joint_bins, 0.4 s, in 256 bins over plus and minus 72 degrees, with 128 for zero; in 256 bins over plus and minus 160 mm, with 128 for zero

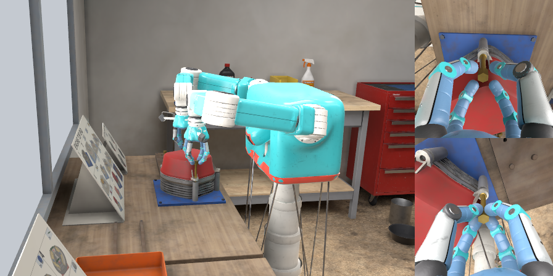R joints 88 52 -73 117 98 -88 -121, 383 -147 977, -3 0 -100, -92 -39 3, 8, tips 0 -11 123, 10 0 123, 0 10 123, -11 0 123. L joints 97 39 -79 112 -81 83 139, 367 61 983, 0 0 -100, 68 73 0, 25, tips 0 19 123, 19 0 123, 0 -19 123, -19 0 123. Torso joints 427. Base. Camera 600 1528 1469, -18 -95 -26, -98 17 3

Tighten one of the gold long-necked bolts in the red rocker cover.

128 128 128 128 128 128 130 0 128 128 128 129 128 129 128 129 129 127 128 129 128 128 128 128 128 128 126 40 128 125 128 125 128 128 128 131 128 131 128 128 128 128 128 128
